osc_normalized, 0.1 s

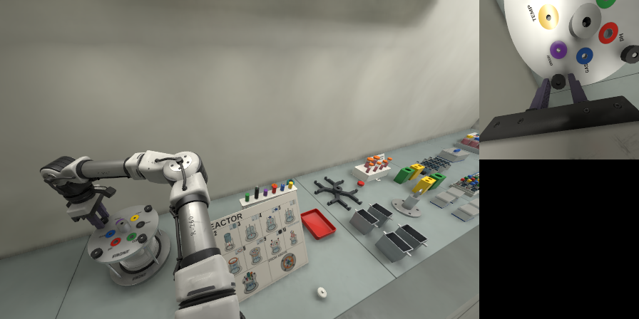R 752 310 201, 0 -1 -100, -100 4 0, 35. Base. Camera 253 -30 700, 78 -28 -56, -34 -94 0

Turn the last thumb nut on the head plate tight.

[0.002, 0.001, 0.000, 0.000, 0.000, 0.307, 0.36, 0.000, 0.000, 0.000]
